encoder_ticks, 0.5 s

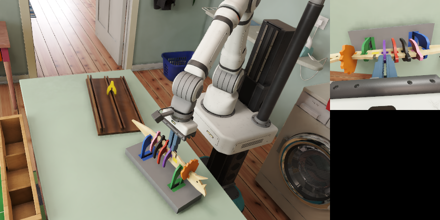R joints -32 18 112 0 50 20, 459 246 166, 0 0 -100, 19 -98 0, 5. Torso joints 440. Camera 876 767 770, -46 -67 -58, -87 46 16
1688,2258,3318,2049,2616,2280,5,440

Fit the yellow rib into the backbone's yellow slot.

1688,2255,3319,2049,2618,2280,15,440
